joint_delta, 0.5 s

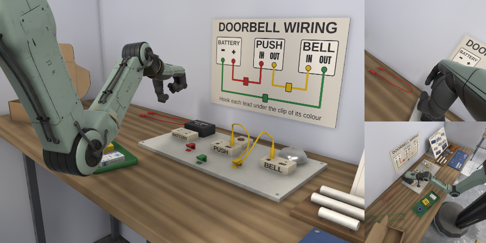R joints -22 15 111 -10 -66 17, 685 231 135, 38 16 -91, 91 8 40, 11, tips 22 35 129, 23 78 131, 8 52 90, -13 49 80. Torso joints 641. Camera -110 -547 377, 71 65 -29, 67 -74 0

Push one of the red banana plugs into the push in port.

R465593293577603581500t500500500i500500500m500500500r500500500
